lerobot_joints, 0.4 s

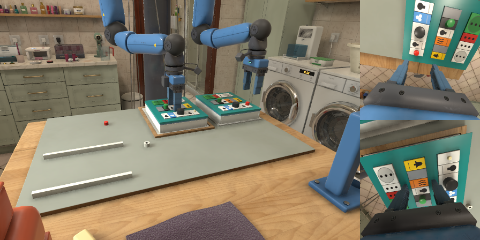R joints -44 1 92 0 -93 121, 340 33 73, 0 0 -100, 98 21 0, 59. L joints 29 -12 115 0 -102 73, 324 350 125, 1 0 -100, -98 -21 -1, 58. Torso joints 831. Base. Camera 1164 -69 386, -90 14 -41, 14 99 2
{"right_j1.pos": -43.5, "right_j2.pos": 1.1, "right_j3.pos": 92.3, "right_j4.pos": 0.1, "right_j5.pos": -93.5, "right_j6.pos": 121.3, "right_grip.pos": 63, "left_j1.pos": 28.9, "left_j2.pos": -11.8, "left_j3.pos": 114.6, "left_j4.pos": 0.3, "left_j5.pos": -102.3, "left_j6.pos": 73.5, "left_grip.pos": 61, "t1.pos": 831.4, "forward.pos": 0.0, "left.pos": 0.0, "turn_left.pos": 0.0}

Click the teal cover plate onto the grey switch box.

{"right_j1.pos": -43.7, "right_j2.pos": 0.7, "right_j3.pos": 92.4, "right_j4.pos": 0.0, "right_j5.pos": -93.1, "right_j6.pos": 121.4, "right_grip.pos": 63, "left_j1.pos": 28.9, "left_j2.pos": -11.6, "left_j3.pos": 114.7, "left_j4.pos": 0.2, "left_j5.pos": -102.7, "left_j6.pos": 73.5, "left_grip.pos": 61, "t1.pos": 829.3, "forward.pos": 0.2, "left.pos": 0.2, "turn_left.pos": 0.0}
